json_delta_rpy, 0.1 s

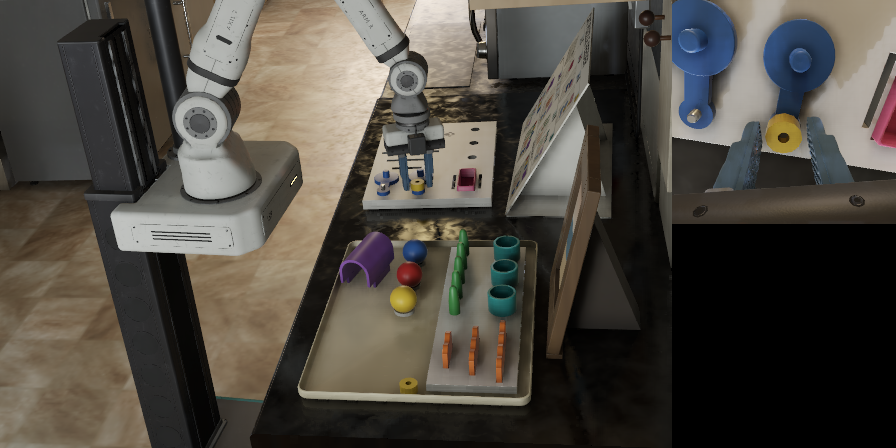R 449 59 46, 0 0 -100, 93 37 0, 34. Base. Camera 871 -1664 939, -29 83 -48, 96 27 -11

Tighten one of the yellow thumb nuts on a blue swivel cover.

{"arm": {"position": {"x": 0.0, "y": 0.3, "z": 0.3}, "rotation": {"roll": 0.0, "pitch": 0.0, "yaw": -0.2}, "grip": 0.00}}
